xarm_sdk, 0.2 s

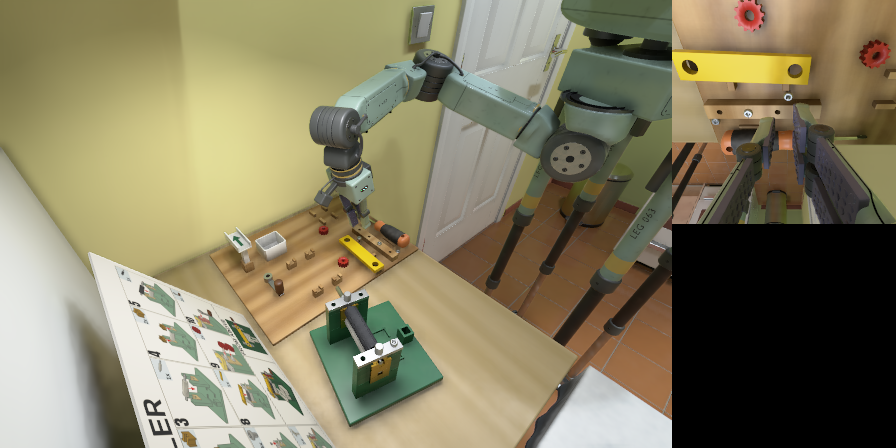R 672 -90 82, -27 -10 -96, 36 -93 0, 16. Base. Camera 895 455 532, -22 -75 -62, -96 29 -1
arm.set_servo_cartesian([672.0, -89.5, 82.1, -179.7, 16.7, 21.2])
arm.set_gripper_position(113)
base.move(0.0, 0.0, 0.0)

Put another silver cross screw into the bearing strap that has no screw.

arm.set_servo_cartesian([671.3, -94.9, 62.1, -179.9, 16.9, 21.4])
base.move(0.0, -0.1, 0.0)
